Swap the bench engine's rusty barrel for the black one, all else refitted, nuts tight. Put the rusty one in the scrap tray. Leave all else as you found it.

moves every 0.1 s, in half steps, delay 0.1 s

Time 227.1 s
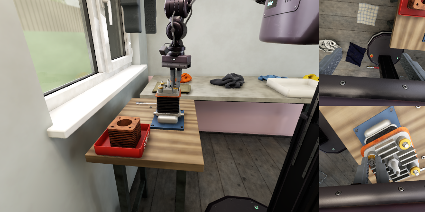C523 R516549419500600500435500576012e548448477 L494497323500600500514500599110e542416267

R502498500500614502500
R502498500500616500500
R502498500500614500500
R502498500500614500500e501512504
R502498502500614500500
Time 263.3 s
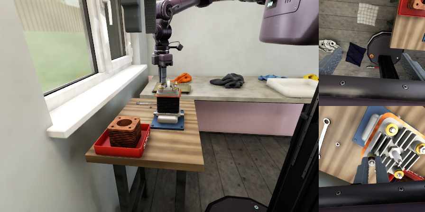C523 R502549438500600500526500403012e554453483 L494497323500600500514500599110e542416267

R502500498500616502500e500512502
R502500498500606502510
R502500500500566500508
R502500500500524500500
hold
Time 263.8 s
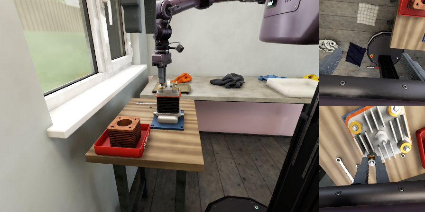C523 R502549438500600500454500411022e554456483 L494497323500600500514500599110e542416267

hold
hold
R502498500
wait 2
R502498500500452500500
R502498500500402500500e493484493
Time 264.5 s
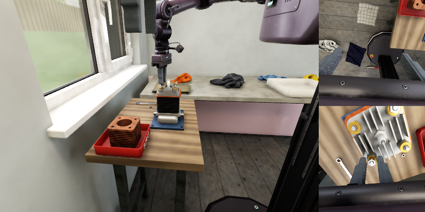C523 R502549438500600500468500405020e554456483 L494497323500600500514500599110e542416267

R502498500500386500500
R502498500500386500500
R502498498500386500500e493484493
R502498498500386500500
R502498500500386500500
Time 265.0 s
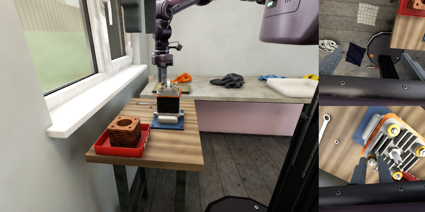C523 R502549437500600500569500428020e553451482 L494497323500600500514500599110e542416267

R502498500500386500500e492482491
R504498499500386500500
R504498499500386500500
R502498500500386500500e490482487
R502498500500386502500
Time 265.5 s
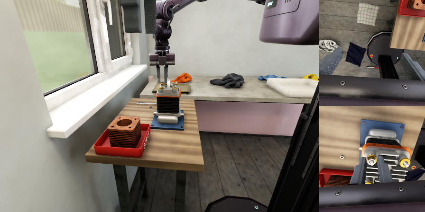C523 R502549437500600500593500538020e552446480 L494497323500600500514500599110e542416267

R502498500500386502500e495496495
R502498500500386500500
R502498500500386500500
R502498500500386500500e495502497
R504500499500386500500
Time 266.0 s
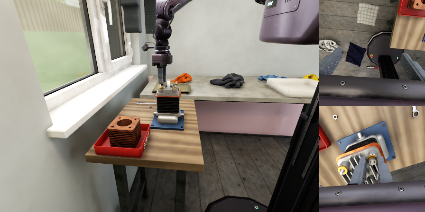C523 R502549437500600500520500598020e552445480 L494497323500600500514500599110e542416267

R502500502500384500500e498502498
R502498500500384502500
R502498500500386500500e495500497
R502498500500386500500e496508499
R502498500500386500500
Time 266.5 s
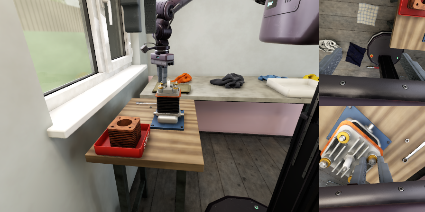C523 R502549437500600500422500563020e552445480 L494497323500600500514500599110e542416267

R504500499500386500500e495502497
R502498500500394500480
R502498502500434500500
R502498500
hold
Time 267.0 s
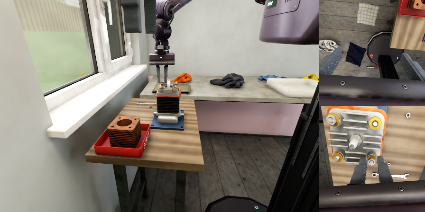C523 R502549438500600500400500495016e552444480 L494497323500600500514500599110e542416267

hold
hold
R502498500500508500500
R502498500500546500500
R502498500500586500500
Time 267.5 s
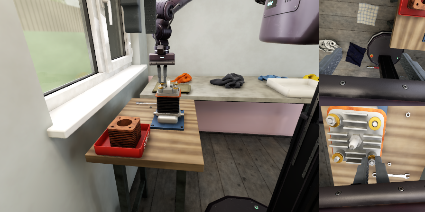C523 R502549438500600500402500519012e552445480 L494497323500600500514500599110e542416267

R502498500500604500500
R502498500500608502500
R502498500500610502500
R502498500500610500500
R502498500500610500500
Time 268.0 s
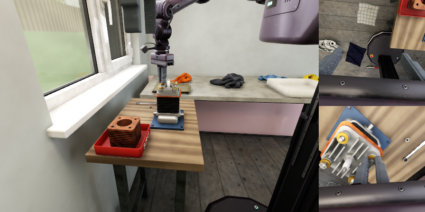C523 R502549438500600500457500590012e553451482 L494497323500600500514500599110e542416267

R502498500500608500500e498512500
R502498500500608500500
R502498498500610500500
R502498498500610500500e498508500
R504498497500608500500e493492493
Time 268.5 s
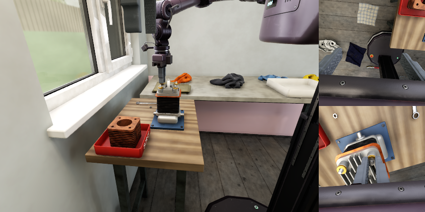C523 R502549438500600500556500583012e554454483 L494497323500600500514500599110e542416267

R504498497500608500500
R502498498500608500500
R502498498500608500500e495494497
R502498498500610500500
R502498498500610500500e498506500
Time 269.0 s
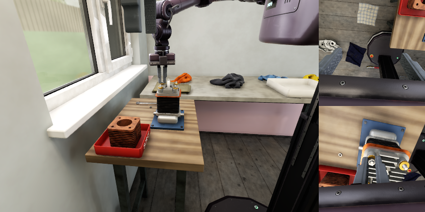C523 R502549438500600500600500494012e554454483 L494497323500600500514500599110e542416267

R502498498500610500500e495502497
R502498498500610500500e495494497
R502498498500608502500
R502498498500608502500e498500498
R502498498500602500500e495490497
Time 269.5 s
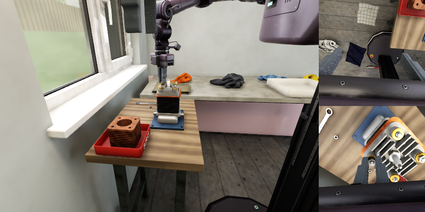C523 R502549438500600500545500411012e554454483 L494497323500600500514500599110e542416267

R502498498500564500500
hold
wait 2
R502498498500502500510
hold
hold
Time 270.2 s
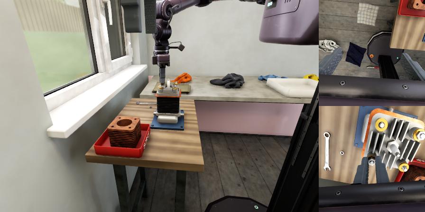C523 R502549438500600501519500402012e553453482 L494497323500600500514500599110e542416267

hold
hold
hold
R504492501
R504476501
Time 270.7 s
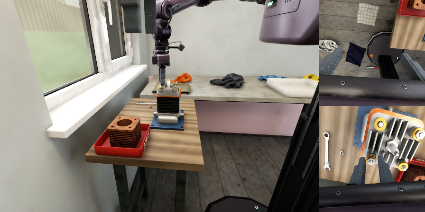C523 R502549437500600500519500402022e554453482 L494497323500600500514500599110e542416267

R499468506500492500500e502468498
R491472518500476500500e499466494
R479492536500452500500e502484500
R468526556500426500500e496506499
R464556567500414500500
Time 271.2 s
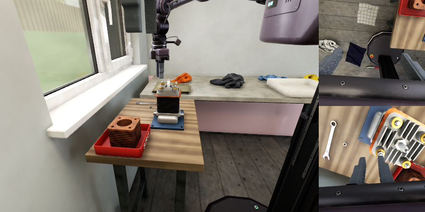C523 R496548447500600500559500419022e555449483 L494497323500600500514500599110e542416267

R464572567500414500500
R465578560500420502500
R468582554500426502500
R473586547500436502500e470554478
R478592540500446502500e472566474
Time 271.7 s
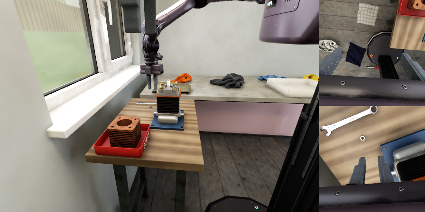C523 R487571463500600500597500475022e548458478 L494497323500600500514500599110e542416267

R486586529502460502500e473556470
R492566513500478502500e480550475
R499542504500490500500e489538482
R502516502e494518489
Re497510494
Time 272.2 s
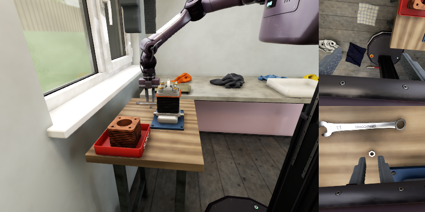C523 R485584466500600500600500491022e544469474 L494497323500600500514500599110e542416266

hold
hold
hold
R502524498500502502500
R504544497
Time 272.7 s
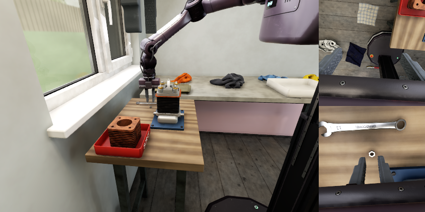C523 R485588466500600500599500490022e544470473 L494497323500600500514500599110e542416267

R504544499500502500500
R502530500
R502514498
R502502500
R504498499
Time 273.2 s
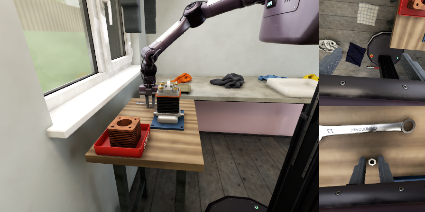C523 R485593466500600500599500489022e543476470 L494497323500600500514500599110e542416267

R504498499500500500478
hold
hold
hold
hold
hold
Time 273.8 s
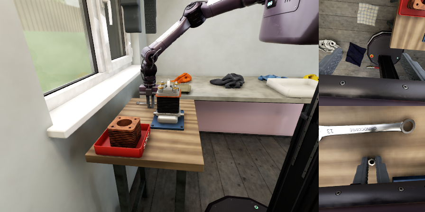C523 R485594466500600500599500489012e543476470 L494497323500600500514500599110e542416267

hold
hold
R502484500
R504468499500498500500
R507442495500488500500
R513422490500474500500e510444523
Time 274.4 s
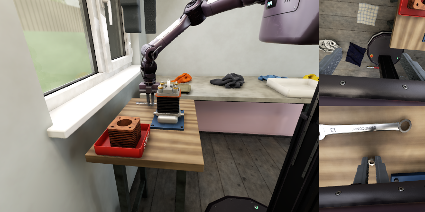C523 R485584465499600500600501496012e545471474 L494497323500600500514500599110e542416267

R520410483500450500500
R528410475500428500500e524442526
R534420470500414500500e526454524
R536430470500408498500e521458517
R535440468500406498500e521472515
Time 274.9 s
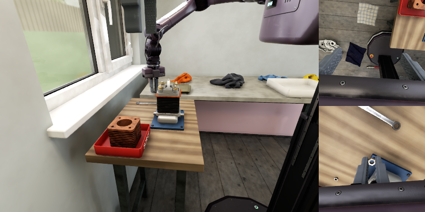C523 R493564459499600500582501558012e552455482 L494497323500600500514500599110e542416267

R535446468500404500500
R535452468502404500500
R537454468502404500500e516484510
R537460468500404500500e515486508
R535464468500404500500
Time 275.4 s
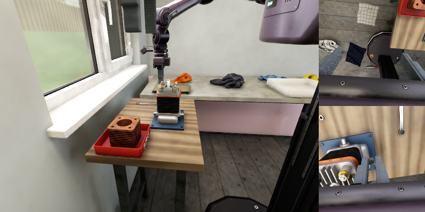C523 R502551450499600500504500600012e559449486 L494497323500600500514500599110e542416267

R535466468500404498500
R535470468500404498500
R537474468500404500500
R537478468500404500500
R537484468500404500500e499478494
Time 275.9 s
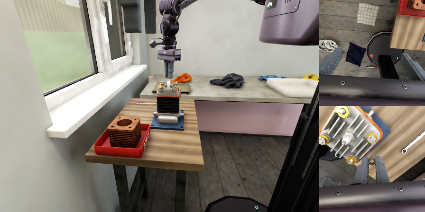C523 R512544441499600500423499563012e562444486 L494497323500600500514500599110e542416267

R536490470500406500500
R530504475500420500500e493502495
R523520480500440498500e490520500
R512520488500468498500e488520498
R504510497500490500500
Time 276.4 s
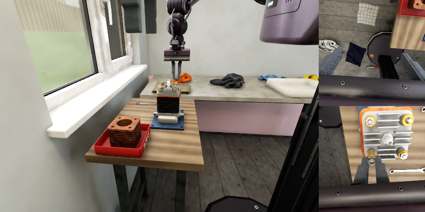C523 R518546435500600500400500504012e561444486 L494497323500600500514500599110e542416267

R502504500
hold
hold
hold
hold
R500502500
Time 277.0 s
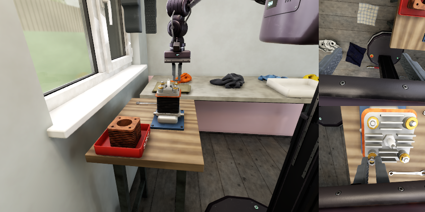C523 R518546435500600500400500503012e561444486 L494497323500600500514500599110e542416267

R500504500
R502506500
R502508500
R502508500500508500500
R502504500500546500500
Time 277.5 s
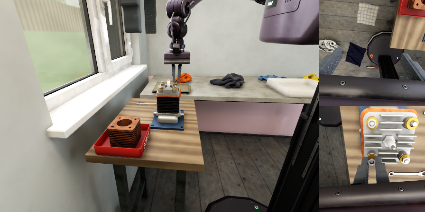C523 R518548435500600500400500504012e560445486 L494497323500600500514500599110e542416267

R502504500500588500500
R502502500500608500500e498512500
R502502500500612502500
R502502500500610502500
R500502500500610500500
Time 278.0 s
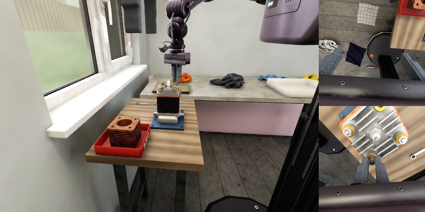C523 R518548435500600500438500578012e561449487 L494497323500600500514500599110e542416267

R500502500500612500500e496508499
R500502500500612502500
R500502500500612500500
R500502500500612500500
R500502500500612502500e500508502
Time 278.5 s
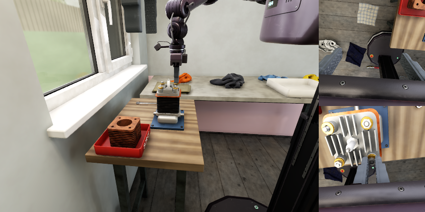C523 R518548435500600500546500589012e562452488 L494497323500600500514500599110e542416267

R500502500500612500500
R500502502500612500500
R500500502500612500500
R500500502500612500500e498506498
R502500502500612500500
